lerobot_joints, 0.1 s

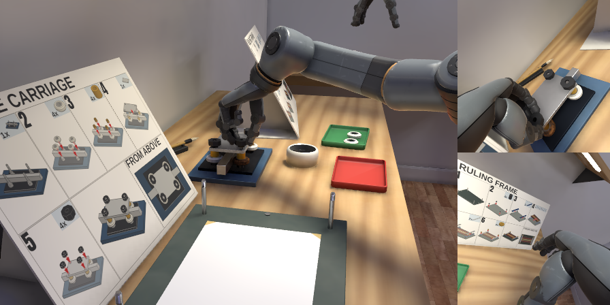R joints 38 53 -33 133 41 -98 62, 528 -144 293, 0 0 -100, 100 0 0, 96, tips 17 -13 122, 29 106 123, 6 107 125, -18 107 121. L joints -4 53 -9 110 30 -62 37, 534 414 85, -1 1 -100, -98 -20 1, 20, tips 16 -30 123, 25 -66 124, 6 -66 124, -13 -41 57. Torso joints 703. Camera -94 1139 395, 64 -69 -34, -74 -68 0
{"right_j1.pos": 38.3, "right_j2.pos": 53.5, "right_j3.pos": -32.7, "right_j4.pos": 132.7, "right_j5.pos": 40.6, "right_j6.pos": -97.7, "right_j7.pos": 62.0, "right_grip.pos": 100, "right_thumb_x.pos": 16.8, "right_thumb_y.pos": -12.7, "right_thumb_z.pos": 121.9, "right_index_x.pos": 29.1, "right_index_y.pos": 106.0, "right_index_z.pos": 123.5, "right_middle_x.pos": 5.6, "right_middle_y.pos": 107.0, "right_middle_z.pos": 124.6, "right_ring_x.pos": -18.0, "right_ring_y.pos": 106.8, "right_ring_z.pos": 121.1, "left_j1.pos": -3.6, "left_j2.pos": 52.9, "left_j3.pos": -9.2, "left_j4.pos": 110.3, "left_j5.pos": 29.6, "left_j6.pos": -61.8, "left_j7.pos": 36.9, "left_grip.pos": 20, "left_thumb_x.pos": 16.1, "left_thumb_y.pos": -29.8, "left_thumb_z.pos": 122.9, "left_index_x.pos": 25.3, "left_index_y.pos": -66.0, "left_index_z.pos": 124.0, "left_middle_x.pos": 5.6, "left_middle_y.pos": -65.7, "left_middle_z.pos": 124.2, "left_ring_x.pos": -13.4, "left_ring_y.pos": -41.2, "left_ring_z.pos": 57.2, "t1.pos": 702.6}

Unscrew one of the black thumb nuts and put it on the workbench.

{"right_j1.pos": 38.2, "right_j2.pos": 53.5, "right_j3.pos": -32.6, "right_j4.pos": 132.8, "right_j5.pos": 40.6, "right_j6.pos": -97.6, "right_j7.pos": 61.9, "right_grip.pos": 100, "right_thumb_x.pos": 16.8, "right_thumb_y.pos": -12.7, "right_thumb_z.pos": 121.9, "right_index_x.pos": 29.1, "right_index_y.pos": 105.9, "right_index_z.pos": 123.5, "right_middle_x.pos": 5.6, "right_middle_y.pos": 107.0, "right_middle_z.pos": 124.6, "right_ring_x.pos": -18.0, "right_ring_y.pos": 106.8, "right_ring_z.pos": 121.1, "left_j1.pos": 1.0, "left_j2.pos": 44.3, "left_j3.pos": -12.4, "left_j4.pos": 109.0, "left_j5.pos": 11.5, "left_j6.pos": -77.9, "left_j7.pos": 60.1, "left_grip.pos": 5, "left_thumb_x.pos": 18.8, "left_thumb_y.pos": -44.9, "left_thumb_z.pos": 118.5, "left_index_x.pos": 24.4, "left_index_y.pos": -59.1, "left_index_z.pos": 122.2, "left_middle_x.pos": 5.6, "left_middle_y.pos": -57.3, "left_middle_z.pos": 121.1, "left_ring_x.pos": -13.3, "left_ring_y.pos": -41.2, "left_ring_z.pos": 57.2, "t1.pos": 702.6}
